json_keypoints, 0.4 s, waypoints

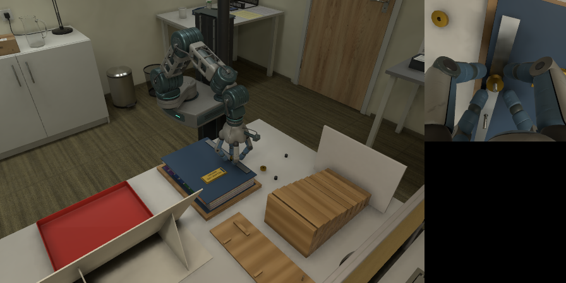R 230 511 837, 0 0 -100, 79 -62 0, 41, tips 0 -30 157, 30 0 157, 0 30 157, -29 0 157. Base. Camera 929 1134 1597, -55 -59 -59, -72 69 -1
{"arm": {"points": [230.8, 511.1, 957.2, 206.6, 529.5, 837.2, 254.2, 492.0, 837.1], "thumb": [0.0, -30.0, 157.2], "index": [29.6, 0.0, 157.3], "middle": [0.0, 29.6, 157.2], "ring": [-29.0, 0.0, 157.2]}, "base": [0.0, 0.0, 0.000]}

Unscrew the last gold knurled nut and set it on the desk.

{"arm": {"points": [231.2, 510.7, 957.4, 224.0, 529.4, 837.4, 237.5, 491.9, 837.3], "thumb": [0.0, -18.7, 157.2], "index": [17.3, 0.0, 157.4], "middle": [0.0, 18.0, 157.2], "ring": [-17.8, 0.0, 157.2]}, "base": [0.1, 0.0, 0.000]}
